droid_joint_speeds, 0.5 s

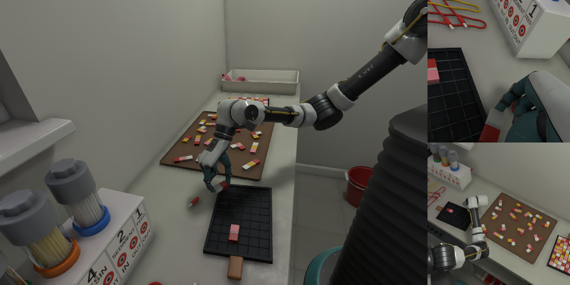R joints 20 28 91 47 -73 -4, 533 -331 56, -3 26 -97, 99 17 1, 28, tips 15 16 124, 15 72 125, 6 45 62, -10 42 56, -22 42 51. Torso joints 364. Base. Camera 738 133 526, -33 -78 -53, -90 43 -7

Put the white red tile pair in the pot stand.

[0.38, -0.19, -0.48, 0.18, -0.32, -0.80, 0.86, 0.000, 0.000, 0.000, 0.000, 0.000, 0.000, 0.000, 0.000, 0.000, 0.000, 0.000, 0.000, 0.000, 0.000, 0.000, 0.000, 0.000, 0.000, 0.000]
